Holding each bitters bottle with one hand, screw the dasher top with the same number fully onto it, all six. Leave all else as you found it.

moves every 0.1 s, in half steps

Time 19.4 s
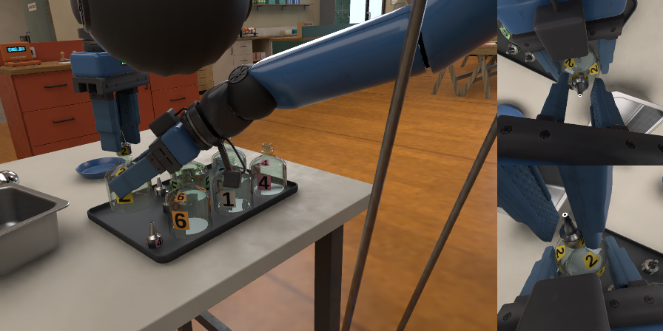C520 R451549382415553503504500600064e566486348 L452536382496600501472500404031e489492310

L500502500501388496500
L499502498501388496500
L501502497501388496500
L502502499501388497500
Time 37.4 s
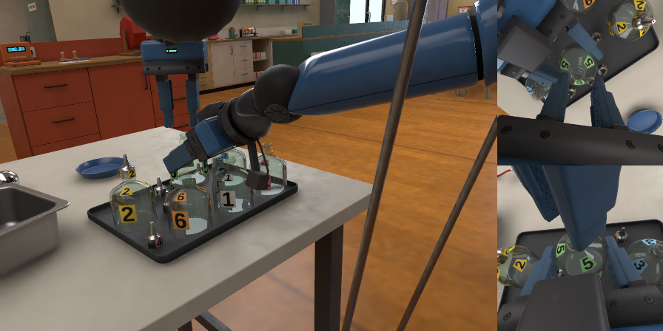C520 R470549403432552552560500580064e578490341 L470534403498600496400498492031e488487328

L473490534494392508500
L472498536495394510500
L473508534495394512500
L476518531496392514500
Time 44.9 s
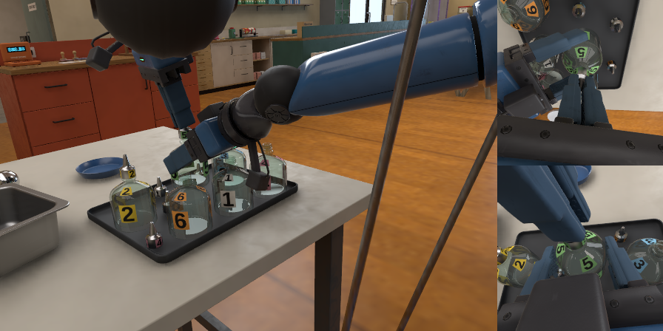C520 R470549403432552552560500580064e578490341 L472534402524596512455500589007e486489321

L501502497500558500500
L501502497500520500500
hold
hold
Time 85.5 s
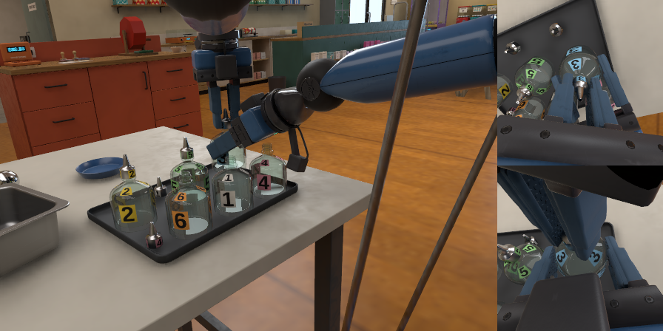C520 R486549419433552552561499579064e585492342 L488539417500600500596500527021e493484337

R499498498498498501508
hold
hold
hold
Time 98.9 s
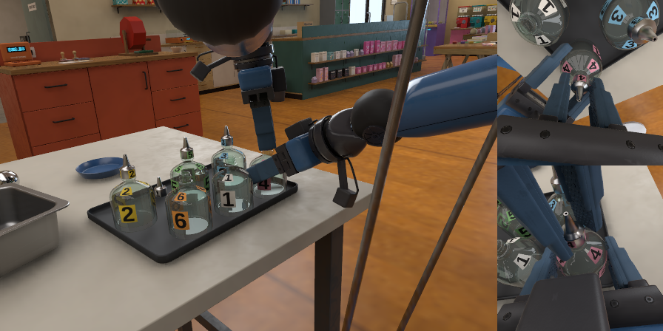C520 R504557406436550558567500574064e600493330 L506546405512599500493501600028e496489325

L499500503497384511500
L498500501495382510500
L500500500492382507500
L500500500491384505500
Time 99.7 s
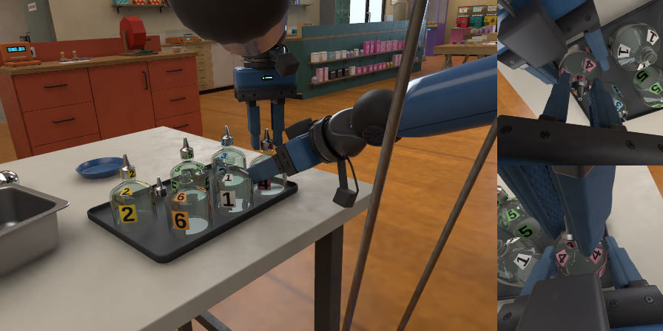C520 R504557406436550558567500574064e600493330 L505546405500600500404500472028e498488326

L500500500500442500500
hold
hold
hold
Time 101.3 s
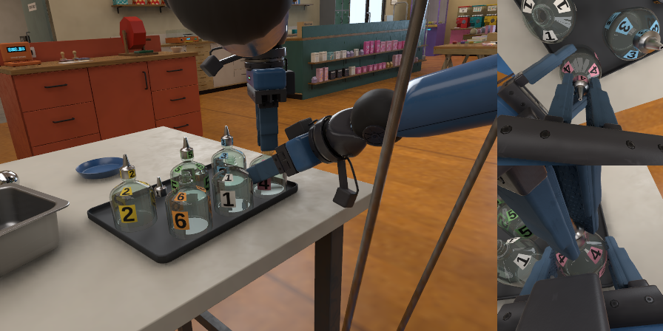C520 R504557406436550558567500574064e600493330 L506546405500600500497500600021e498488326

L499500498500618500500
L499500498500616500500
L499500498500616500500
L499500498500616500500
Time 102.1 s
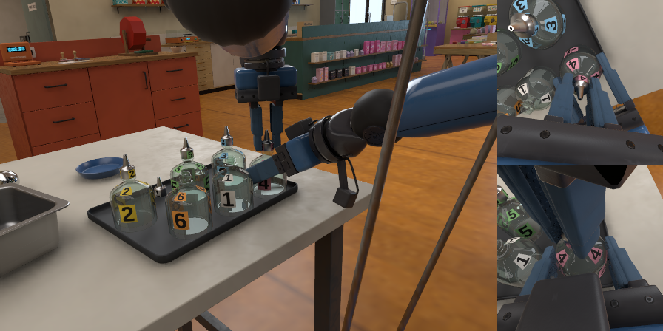C520 R504557406436550558567500574064e600493330 L505546405500600500599500511025e498488325

hold
hold
hold
L500500500500486500500
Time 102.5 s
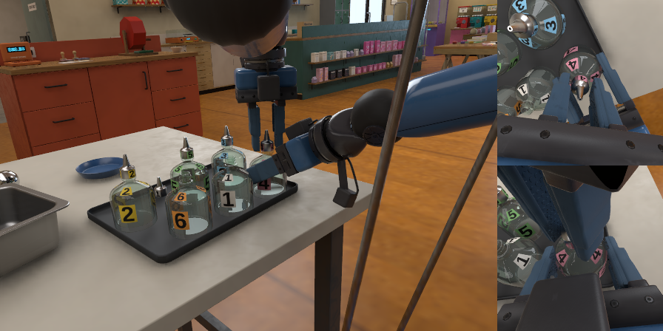C520 R504557406436550558567500574064e600493330 L505546405500600500599500513028e498488325

L500500500500442500500
L500498500500402500500
L500498500500388500500
L501500502500386500500
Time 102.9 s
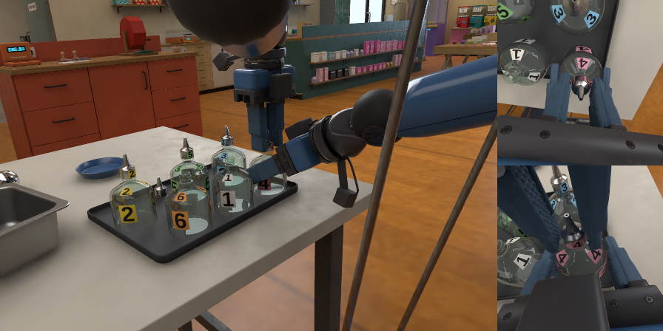C520 R504557406436550558567500574064e600493330 L505546405500600500566500575028e498488325

L501500502500386500500
L501500502500386500500
L500500500500386500500
L500500500500386500500
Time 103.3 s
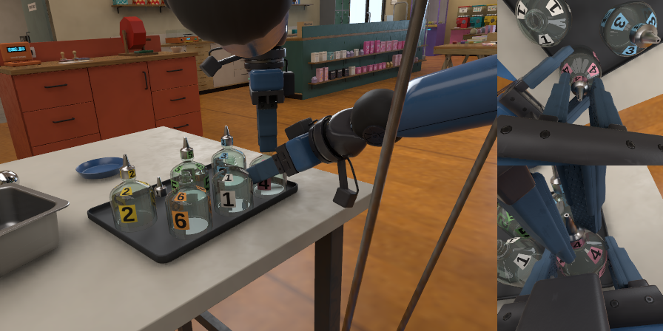C520 R504557406436550558567500574064e600493330 L506546405500600500485500599028e498488325

L500500500500386500500
L500498500500386500500
L500498500500386500500
L500500500500386500500
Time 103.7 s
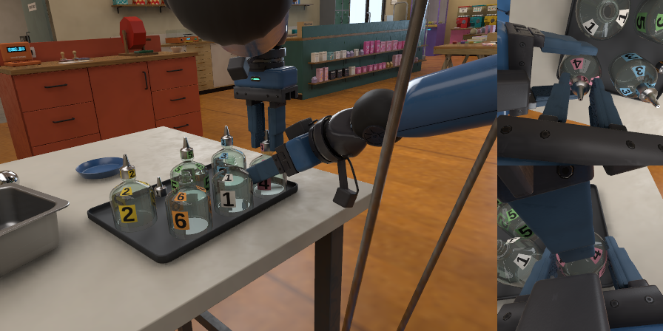C520 R504557406436550558567500574064e600493330 L505546405500600500414500551028e498488325

L498500501499386498500
L498500501499384498500
L498500501500384500500
L500500500500386500500
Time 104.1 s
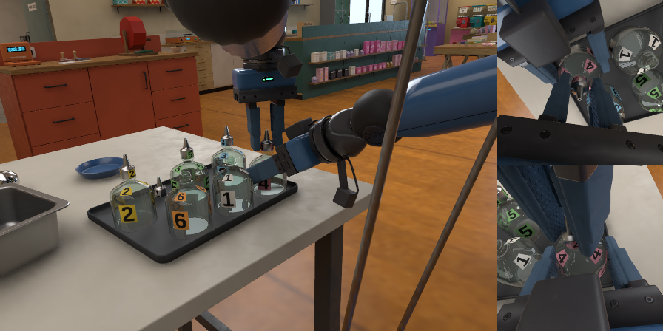C520 R504557406436550558567500574064e600493330 L505546405500600500406500467028e498488326

L500500500500386500500
L500500500500400500472
L500498500500444500500
hold
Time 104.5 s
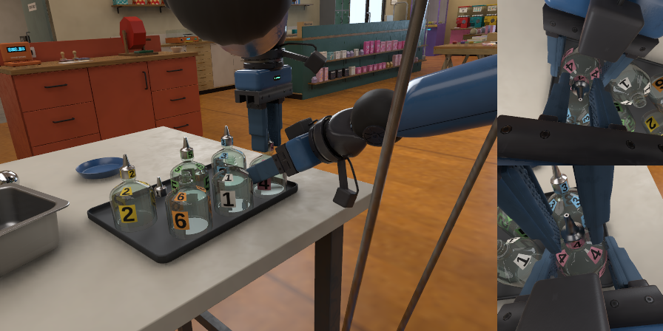C520 R504557406436550558567500574064e600493330 L505546405500600500439500420027e498488326

hold
hold
hold
L500500500500512500500
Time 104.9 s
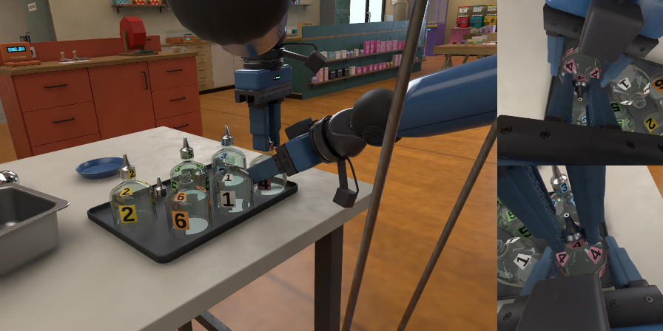C520 R504557406436550558567500574064e600493330 L505546405500600500438500421021e498488325

L500500500500552500500
L500500500500590500500
L500500500500602500500
L500500500500604500500
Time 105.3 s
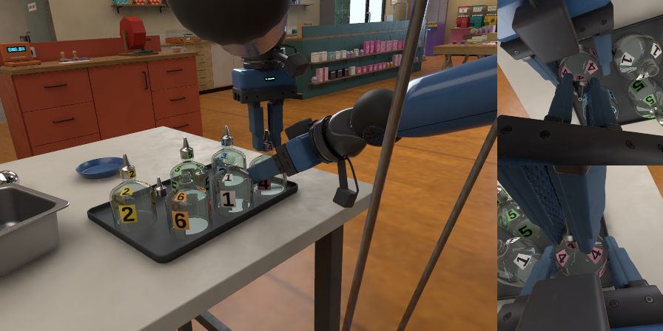C520 R504557406436550558567500574064e600493330 L505546405500600500403500476021e498488326

L500500500500604500500
L502500499500604500500
L502500499500604500500
L500500500500604500500
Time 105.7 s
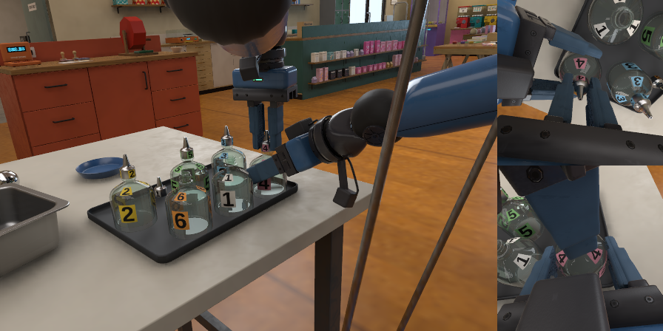C520 R504557406436550558567500574064e600493330 L506546405500600500415500552021e498488326

L500500500500604500500
L499500498500604500500
L499500498500604500500
L499500498500604500500
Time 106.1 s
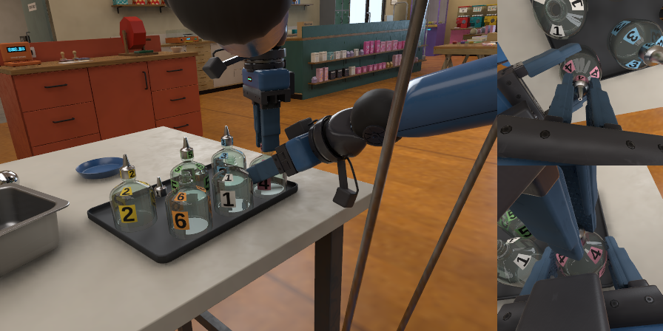C520 R504557406436550558567500574064e600493330 L506547405500600500478500598021e498488326

L499500498500604500500
L499500498500604500500
L499500498500604500500
L499500498500604500500
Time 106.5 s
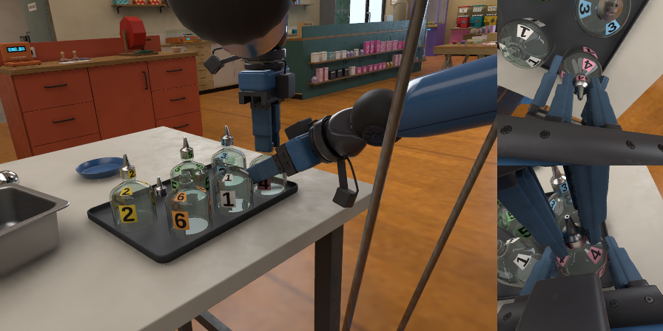C520 R504557406436550558567500574064e600493330 L506547405500600500554500584021e498488325

L499500498500606500500
L499500498500594500500
L499500498500552500500
hold
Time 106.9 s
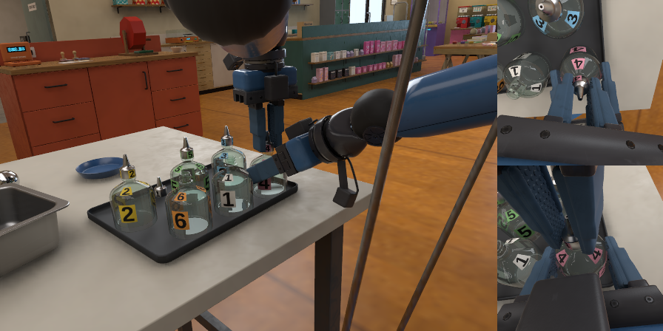C520 R504557406436550558567500574064e600493330 L506547405500600500589500545021e498488325

hold
R499500498500500500510 L499500498500502500511
R499500498501500502508
hold
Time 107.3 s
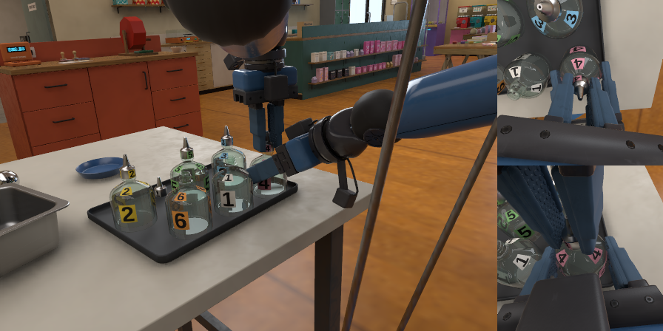C520 R504557406436550559568500574064e600493330 L506547405500600500590500544025e498488325

hold
hold
hold
L500498500500500500503
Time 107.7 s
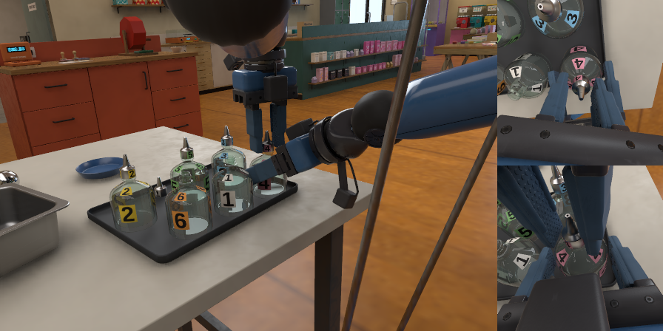C520 R504557406436549559567500574072e600493330 L505547405500600500590500544035e498488325

R513488487 L496476499497494499500
R533474471 L487448500496486495500
R523472448 L456448501496482493500
R492474431 L419470503493478492500
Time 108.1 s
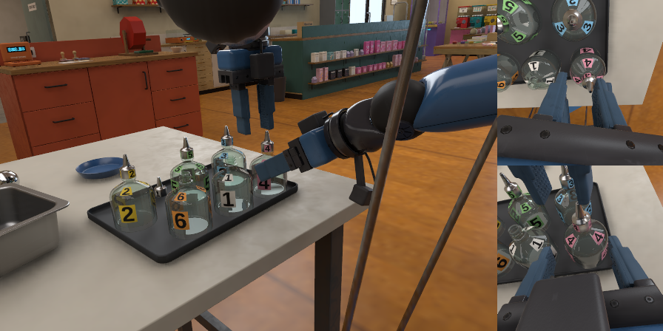C520 R508552398436550558567500574072e608492326 L499538405504600498584498554035e496488327

R468482433 L396490504491476490500
R452494444 L387498507491476492500
R451502459 L385500508491476492500
R460504469 L387500507491476492500
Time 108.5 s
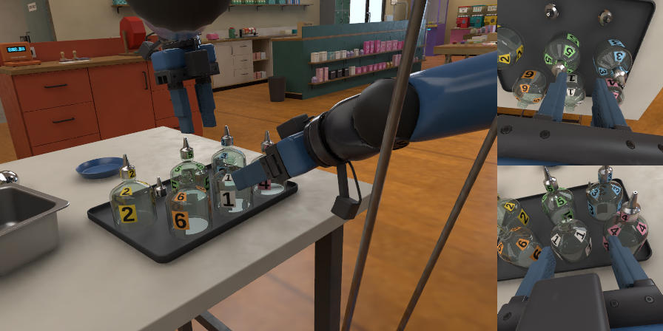C520 R499551386436549559567500574072e608492329 L474537407513599492572496569035e487485333

R475502481 L396512504491476492500
L408528502490476495500
L437548501490480495500
L473564500492484496500
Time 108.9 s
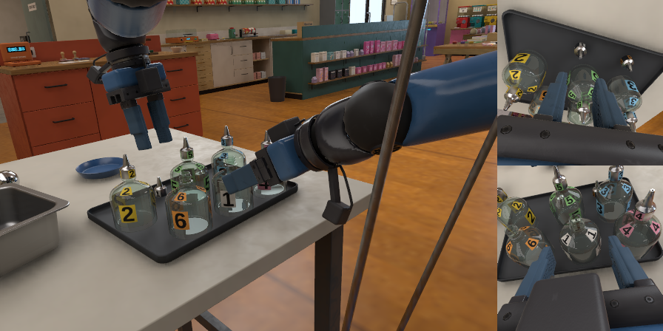C520 R497551385436549559567500574072e606492330 L457545407520597487560498580035e477480341

L494564500495486497500
L503554501496488499500
L502534499497492499500
hold
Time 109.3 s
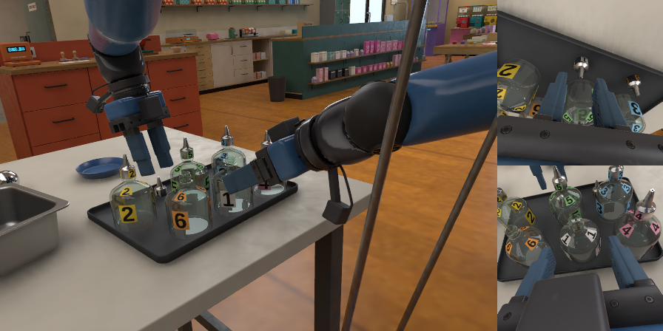C520 R497551385436549558567500574072e606492330 L456555407523596486554500584035e474477345

L500500500
hold
hold
hold
R487510511 L501524502
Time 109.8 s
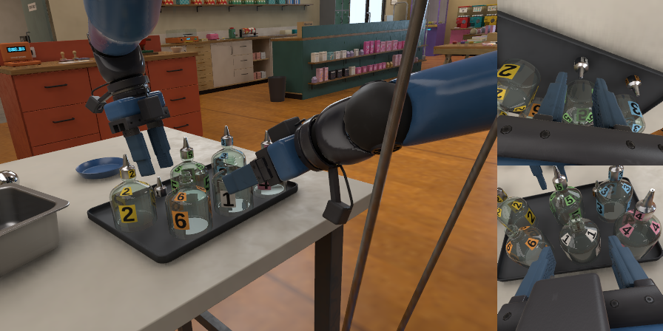C520 R497551385436549559567500574072e606492330 L457555407522596486554500584035e474477345

R476520523 L501546502
R473520526 L500546500
R475518521 L498534501501500502500
R480514517 L500518500
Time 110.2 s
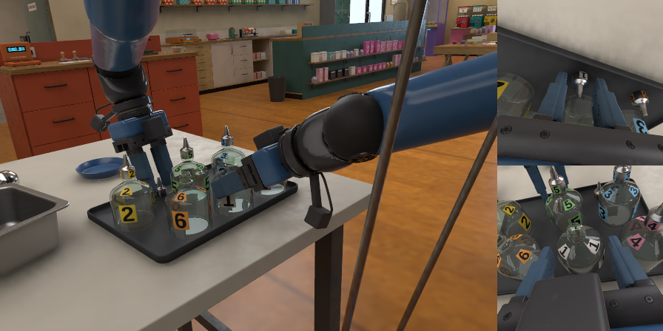C520 R491555390436549558567500574072e598493332 L456565407522596486554500584035e472473350

R487510513500500500460 L502504499500500500465
R494506506500500500460
R498502501500500500460
hold
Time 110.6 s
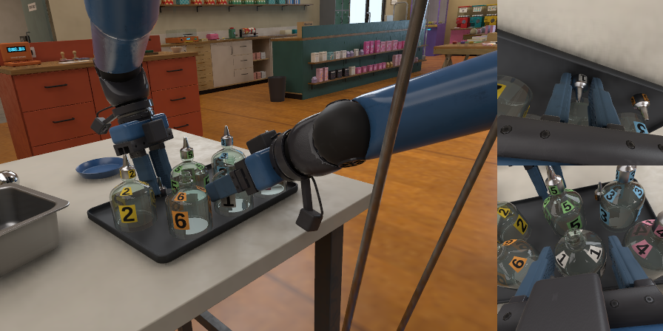C520 R489557392436549559567500574072e595493334 L457565407522596486554500584021e472472350

hold
R500500500500500500460
R500498500500500500490 L500496500499492503500
R500498500500500500490 L498472501491456511500
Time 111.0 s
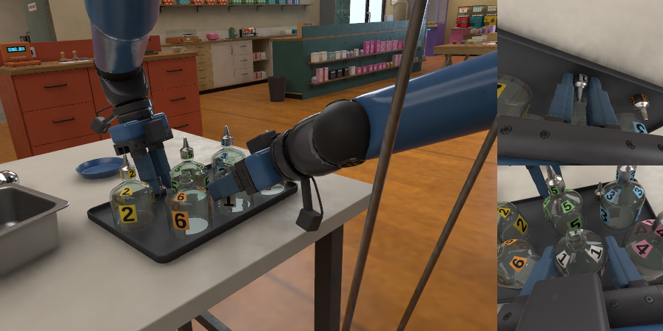C520 R489557392436549559567500574064e595493334 L457565407522597486551501586021e472473350

R500500500500500500490 L500448500484418522500
L501436497481400525500
L501434497481394525500
L500432500485390526500
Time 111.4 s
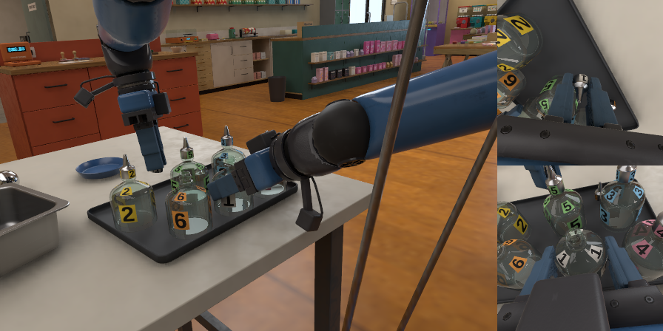C520 R489557392436549559567500574064e595493334 L456552407514598487482516597021e477479342

L500432500488390527500
L505436496490390526500
L511438494492390526500
L529454486493392525500
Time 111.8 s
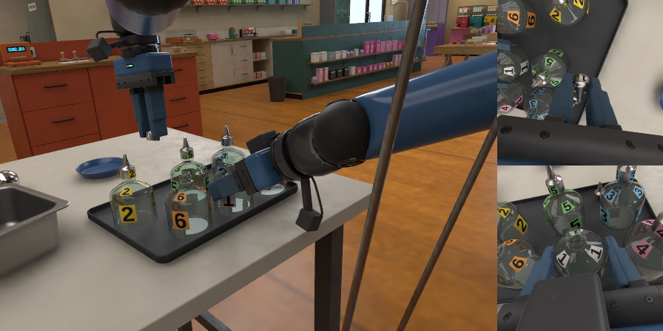C520 R489557392436549559567500574064e595493334 L457538407504599487413510549021e481482339

L546470479497394524500
L552486473500394525500
L556496471502394525500
L556500471505396523500
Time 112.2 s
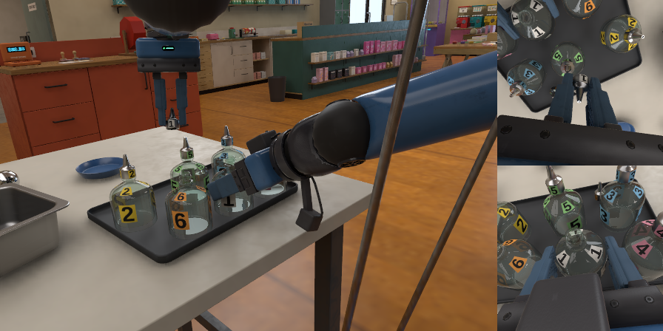C520 R489557392436549559567500574064e595493334 L468534401495599487405491470021e488486331

L554500472507400523500
L554500472509400522500
L555500474511400522500
L554502472514400523500
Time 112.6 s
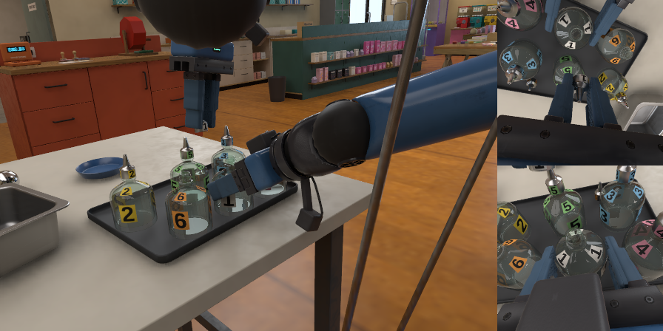C520 R489557392436549559567500574064e595493334 L481534395487598488455483412021e493489324

L552510473516400522500
L545518477517402522500
L529532486517410522500
L511538494516424518500
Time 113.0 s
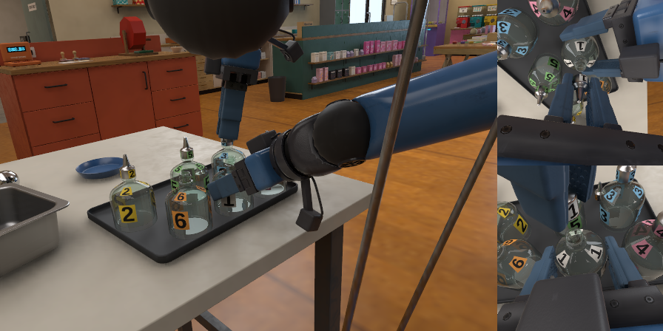C520 R489557392436549559567500574064e595493334 L490538390479597488528494404021e497490319

L501526497511456509500
L500508500
L500500500500498500500
hold
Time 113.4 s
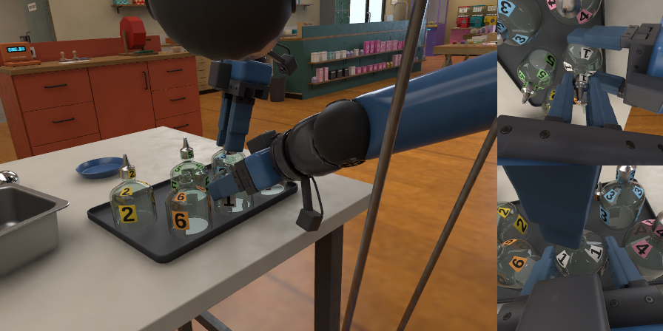C520 R489557392436549559567500574064e595493334 L490541390477597488546500411021e497490318

hold
L500506500
L500512500
L500514500
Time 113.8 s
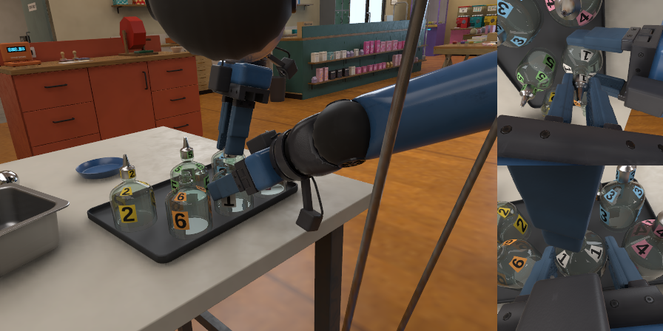C520 R489557392436549559567500574064e595493334 L490543390477597487546499411021e497490318

L500512500
L500508500
L500504500502510499500
L498502501502548499500
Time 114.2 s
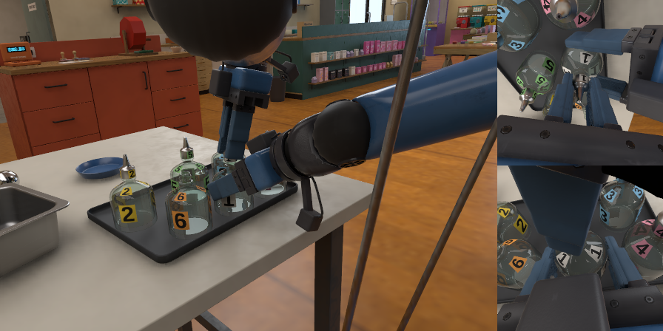C520 R489557392436549559567500574064e595493334 L490544390476597490539500408021e497491317

L498502501500588500500
L499502503500604500500
L501502502500606500500
L501502502500606500500
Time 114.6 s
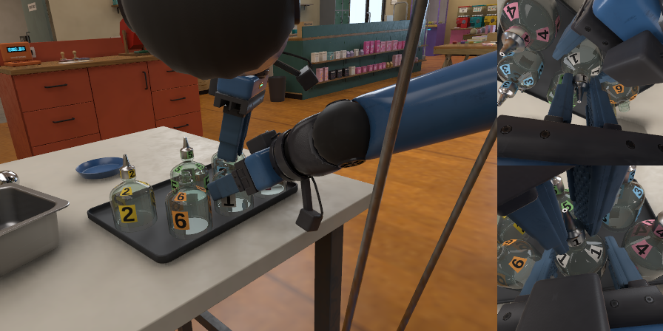C520 R489557392436549559567500574064e595493334 L490544390476597509463500407021e496492307

L501502502500606500500
L501502502500606500500
L501502502500606500500
L501502502500604500500
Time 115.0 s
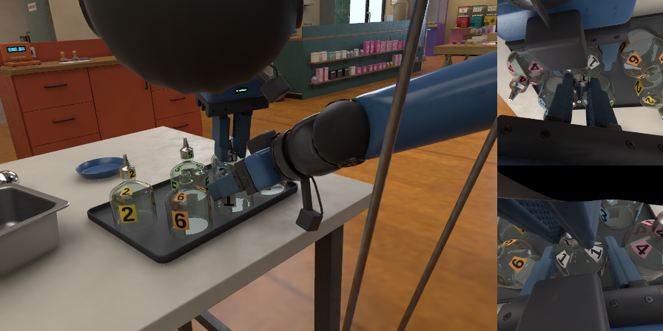C520 R489557392436549559567500574064e595493334 L490544391491597524407500462021e495493298

L503502501500602500500
L503502501500600500500
L502502499500600500500
L502502499500602500500
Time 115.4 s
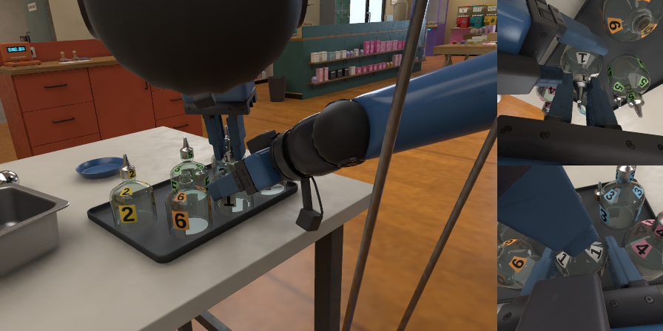C520 R489557392436549559567500574064e595493334 L491545391510597524407500538021e495493297

L502502499500604500500
L502502499500606500500
L502502499500606500500
L502502499500606500500
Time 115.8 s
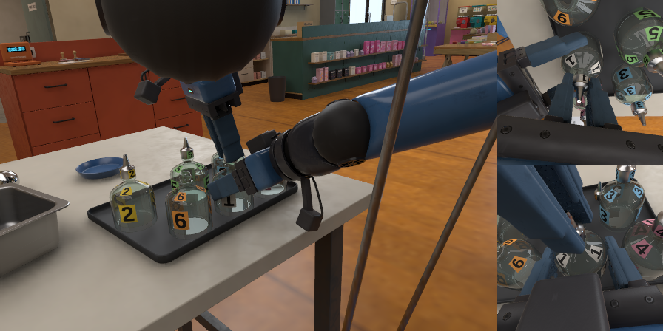C520 R489557392436549559567500574064e595493334 L491545390524597509463501593021e493492306

L499502498500606500500
L499502498500604500500
L499502498500600500500
L500502500502564499500
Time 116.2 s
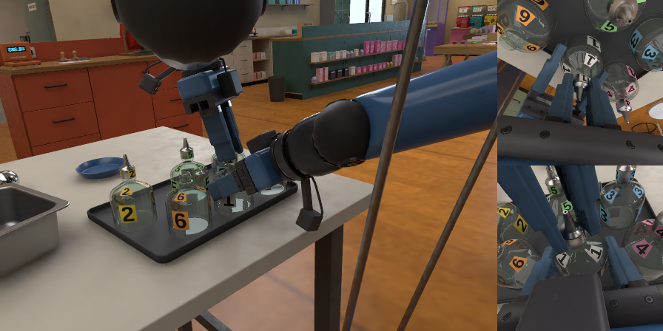C520 R489557392436549559567500574064e595493334 L491545390524596490537501593021e491491317

L500502500502522499500
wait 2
L500502500500500500510
L500502500500500500507
hold
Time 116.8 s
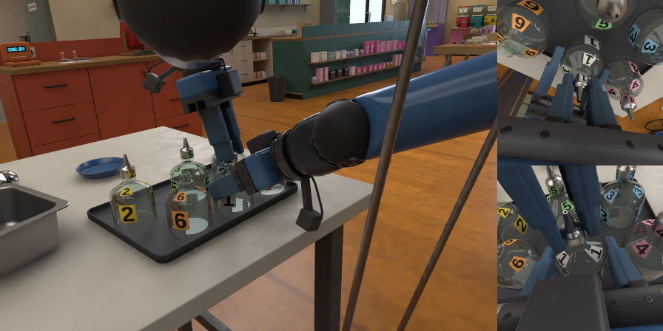C520 R489557392436549559567500574064e595493334 L491545390524596489541500591021e491490318

hold
hold
hold
L501498502501476502500
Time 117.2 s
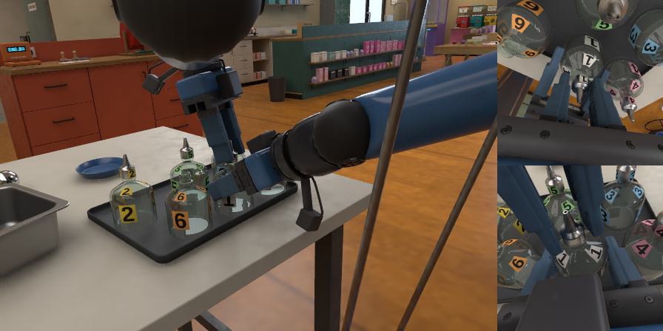C520 R489557392436549559567500574064e595493334 L491545390524596490539500592028e491490318

L501498502502430506500
L500500500501396510500
L500500500499386511500
L499500503499384509500
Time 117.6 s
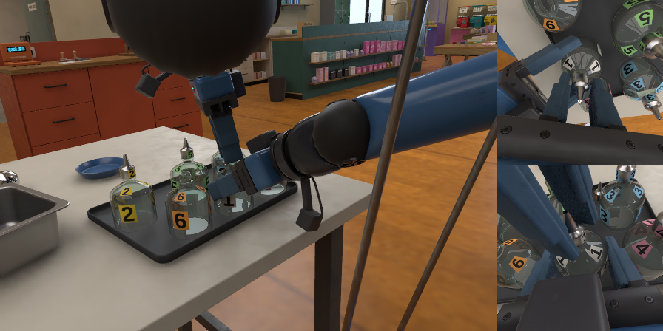C520 R489557392436549559567500574064e595493334 L491545390518598507463500593028e493492309

L499502503496386508500
L498502501494388506500
L498500501493390504500
L500500500492390502500
